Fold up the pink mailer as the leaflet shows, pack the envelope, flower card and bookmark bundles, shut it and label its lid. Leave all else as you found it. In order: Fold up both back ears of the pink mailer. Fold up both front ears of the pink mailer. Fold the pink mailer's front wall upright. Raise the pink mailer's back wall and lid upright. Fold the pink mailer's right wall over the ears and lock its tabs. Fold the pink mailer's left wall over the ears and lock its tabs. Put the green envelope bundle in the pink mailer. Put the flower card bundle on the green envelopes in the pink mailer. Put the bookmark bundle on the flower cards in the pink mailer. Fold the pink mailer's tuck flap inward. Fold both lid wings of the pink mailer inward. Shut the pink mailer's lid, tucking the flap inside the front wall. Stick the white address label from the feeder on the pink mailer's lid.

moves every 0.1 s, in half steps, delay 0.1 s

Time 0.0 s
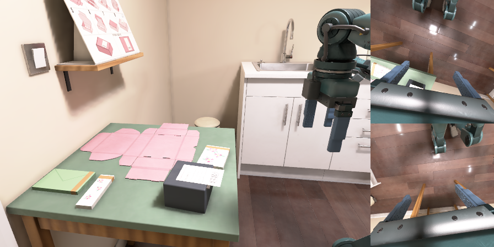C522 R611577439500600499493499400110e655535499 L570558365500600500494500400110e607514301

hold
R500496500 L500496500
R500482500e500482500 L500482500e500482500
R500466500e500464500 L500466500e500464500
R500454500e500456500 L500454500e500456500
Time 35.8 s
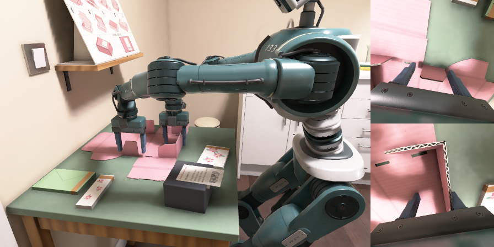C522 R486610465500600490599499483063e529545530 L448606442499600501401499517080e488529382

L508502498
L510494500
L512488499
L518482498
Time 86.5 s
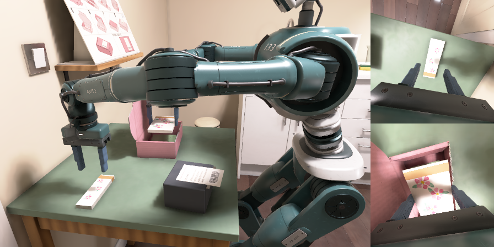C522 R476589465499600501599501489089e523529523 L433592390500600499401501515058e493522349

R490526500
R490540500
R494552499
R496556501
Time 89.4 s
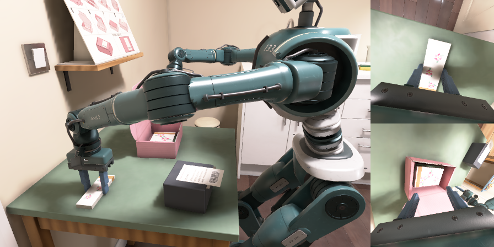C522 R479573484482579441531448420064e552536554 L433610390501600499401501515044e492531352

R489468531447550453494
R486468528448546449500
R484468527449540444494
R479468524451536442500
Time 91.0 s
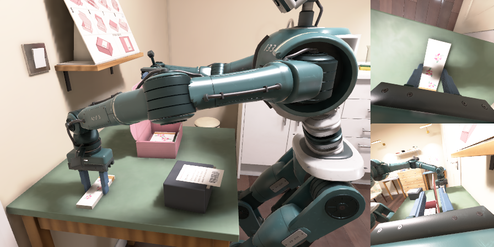C522 R459549497489501401401496510032e539554538 L433611390501600499401501515044e492531352

hold
hold
hold
L504490501
L512478505502500501500
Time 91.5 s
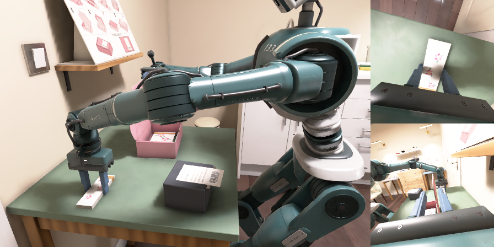C522 R459549497489501401401496511029e539554538 L433611390501600499401501515044e492531352

L531460519506500507500
L554448534507500511500
L574442552509500512500
L586444566509498512500e520462464
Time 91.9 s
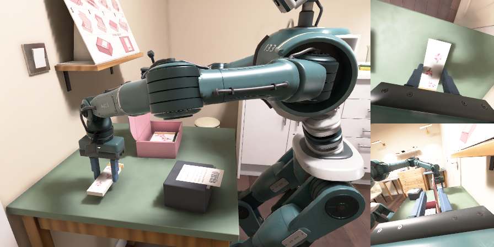C522 R459549497489501401401496511029e539554538 L441601396494600503401494515044e495526345

L589448577509498512500e511466485
L582452585506500509500e498468511
L577458597503500505500e485472539
L568466603500498502500e475474566
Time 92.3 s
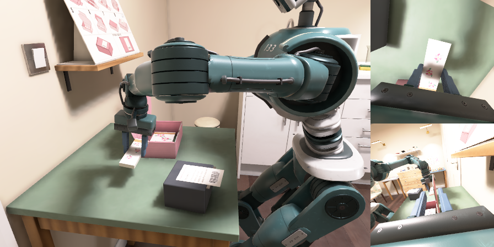C522 R459549497489501401401496511029e539554538 L460590413486599508402485514044e497518341

L558474612499498496500e470480588
L549484618496498493500e469488610
L538494624494496491500e474496624
L528502625493496489500e483508634
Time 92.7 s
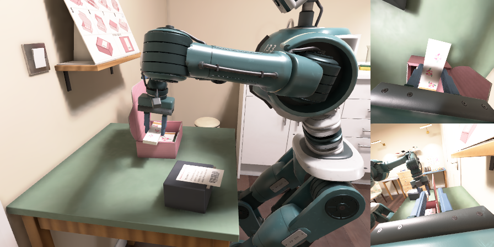C522 R459549497489501401401496511029e539554538 L472585438488599506401488512044e491514360

L521512620492498485500e494520635
L515516612494498485500e505526622
L510516584496498491500
L505512554497500495500
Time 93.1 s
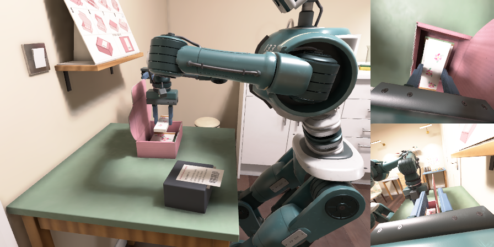C522 R459549497489501401401496511029e539554538 L476588464499600500401499510044e489517389

L502506524499500496500
L500502508
hold
hold
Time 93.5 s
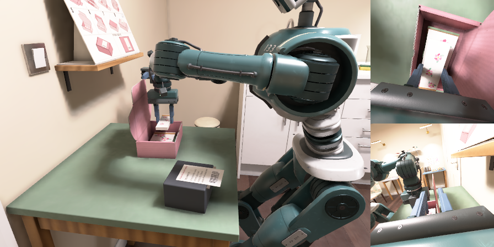C522 R459549497489501401401496511029e539554538 L477589469501600499400501510044e491520397

L496504493
L491508488
L487518481
L484528477
L487540480
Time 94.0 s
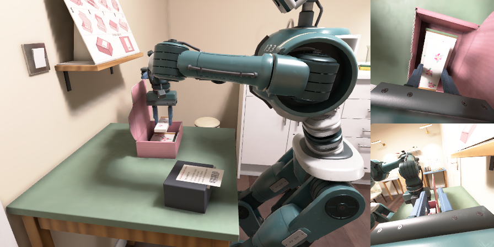C522 R459549497489501401401496511029e539554539 L475591466501600499400501510044e490521395

L493550487
L497548495e500518500
L498540499
L500524500
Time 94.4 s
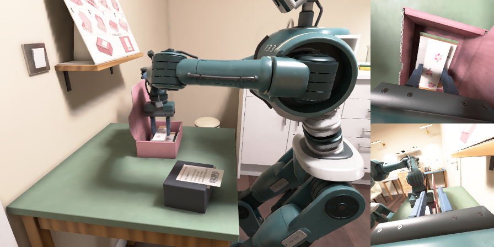C522 R459549497489501401401496511029e539554539 L473601463501600499400501510044e490526394

L500514500
hold
L500506500
hold
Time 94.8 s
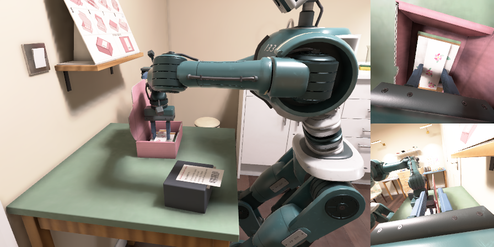C522 R460549497489501401401496511029e539554538 L473604463501600499400501510044e490528394

hold
R496502466499500494497e500518490 L500506500500500500510
R490502434498502490500e498528482 L500502498500500500509
R490500434498502492489 L500490498
R495498454499500496480 L500470498
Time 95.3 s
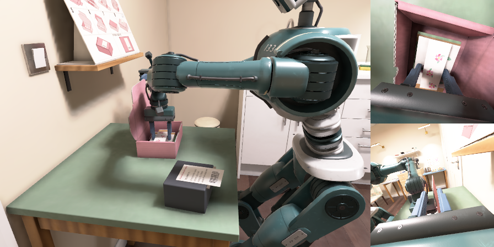C522 R458549488489501401401501511022e539557536 L473604463501600499400501510053e490528394

R498500474 L502444491502500501500
R498502490500500500491 L501426477505500503496
L502426448510498506500
R504502499501500504500 L503438419516498506494e498454383
